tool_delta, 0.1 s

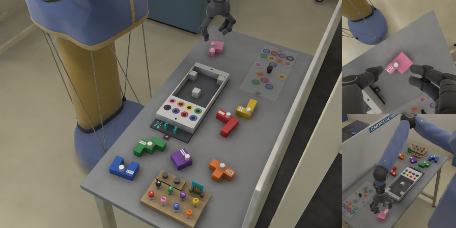R 216 969 1388, 3 100 1, 89 -3 45, 63, tips 0 -51 177, 15 34 162, -15 34 162. Base. Camera 1916, 1 74 68, 100 -1 0

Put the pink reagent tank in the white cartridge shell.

R501491516500500504481t500512487i500490498m500490498
